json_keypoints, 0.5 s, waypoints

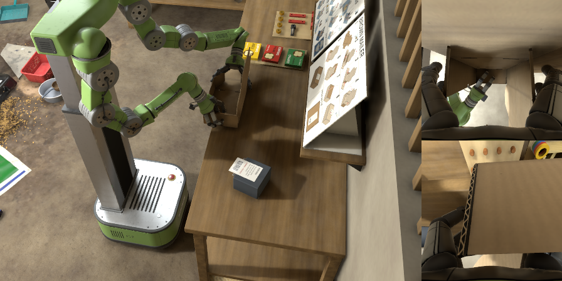R 450 84 826, 57 -1 -82, 3 100 0, 24, tips 18 -20 127, 18 19 127, -18 14 125, -18 -19 127. L 453 306 836, -2 -86 -51, 100 -2 0, 126, tips 18 91 136, 18 -90 136, -18 -91 135, -18 91 136. Base. Camera 740 -1252 2286, -16 63 -76, 98 21 -4
{"right": {"points": [381.9, 85.3, 925.0, 449.8, 61.9, 826.4, 450.9, 105.7, 826.5], "thumb": [18.3, -20.5, 127.4], "index": [18.4, 19.4, 127.4], "middle": [-18.4, 13.7, 125.3], "ring": [-18.4, -19.1, 127.3]}, "left": {"points": [455.6, 408.5, 897.8, 526.1, 303.9, 835.9, 380.0, 307.4, 836.2], "thumb": [18.4, 90.7, 135.8], "index": [18.4, -90.2, 136.1], "middle": [-18.4, -90.9, 134.9], "ring": [-18.4, 90.7, 136.0]}, "base": [0.0, 0.0, 0.000]}

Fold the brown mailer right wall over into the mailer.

{"right": {"points": [382.1, 79.5, 926.8, 450.4, 67.8, 828.3, 450.9, 87.8, 828.3], "thumb": [18.3, -11.2, 123.6], "index": [18.4, 5.4, 121.7], "middle": [-18.4, -1.8, 119.0], "ring": [-18.4, 2.1, 117.8]}, "left": {"points": [455.6, 407.8, 897.7, 526.1, 303.3, 835.7, 380.0, 306.6, 836.1], "thumb": [18.4, 90.9, 136.0], "middle": [-18.4, -89.9, 137.0], "ring": [-18.4, 90.5, 136.4]}, "base": [0.1, 0.1, 0.000]}
